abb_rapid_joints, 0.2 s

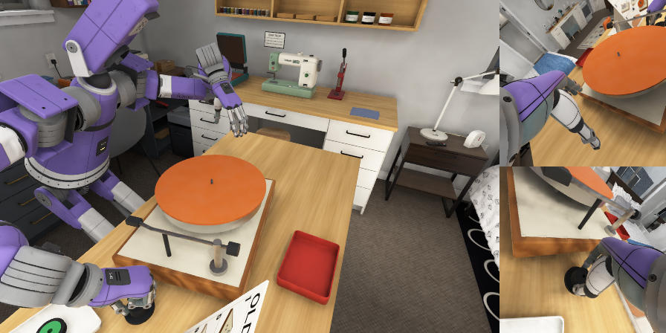R joints 92 88 -68 92 117 -57 -52, 466 -432 884, 0 0 -100, 70 71 0, 20, tips 15 22 124, 15 69 126, 7 45 63, -10 43 56. L joints 104 37 -42 119 71 -99 33, 485 80 1052, 0 0 -100, -82 57 0, 96, tips 15 12 123, 21 -106 124, 4 -106 125, -13 -107 122. Torso joints 359. Base. Camera 741 -649 1423, -19 80 -56, 97 25 3
T_ROB_R: MoveAbsJ [92.5,88.2,-68.0,91.7,117.2,-57.3,-52.0], vmax, fine, tool0;
T_ROB_R: g_MoveTo 19.8;
T_ROB_R: Set_thumb [14.8,22.1,124.5];
T_ROB_R: Set_index [14.5,68.8,125.6];
T_ROB_R: Set_middle [6.5,45.1,62.9];
T_ROB_R: Set_ring [-10.0,43.3,55.5];
T_ROB_L: MoveAbsJ [104.0,36.8,-42.4,119.3,70.7,-99.3,33.0], vmax, fine, tool0;
T_ROB_L: g_MoveTo 96.0;
T_ROB_L: Set_thumb [15.1,12.0,123.1];
T_ROB_L: Set_index [21.1,-105.7,124.2];
T_ROB_L: Set_middle [4.0,-106.2,125.3];
T_ROB_L: Set_ring [-12.5,-106.9,121.5];
Set_torso [359.4];
Set_base [0.0,0.0,0.0];

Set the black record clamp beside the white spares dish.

T_ROB_R: MoveAbsJ [92.5,88.2,-68.0,91.7,117.2,-57.4,-51.9], vmax, fine, tool0;
T_ROB_R: g_MoveTo 21.2;
T_ROB_R: Set_thumb [14.8,20.7,124.4];
T_ROB_R: Set_index [14.6,70.3,125.5];
T_ROB_R: Set_ring [-9.9,43.4,55.6];
